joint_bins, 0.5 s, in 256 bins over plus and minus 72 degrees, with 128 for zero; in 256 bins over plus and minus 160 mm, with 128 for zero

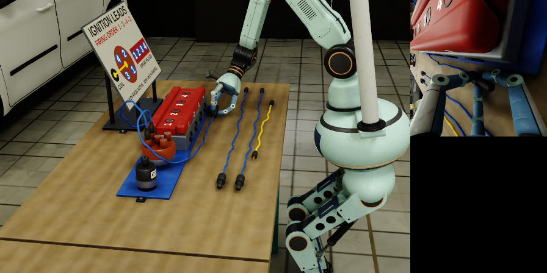R joints 19 24 129 87 51 23, 412 41 20, 37 65 -66, -34 -57 -75, 18, tips 0 -17 143, 15 8 143, -15 8 143. Torso joints 211. Base. Camera 130 1872 770, 16 -89 -42, -99 -16 -3

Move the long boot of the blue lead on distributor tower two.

140 112 127 103 137 147 3 128 127 129 127 128 127 129 128 127 128 128 128 128
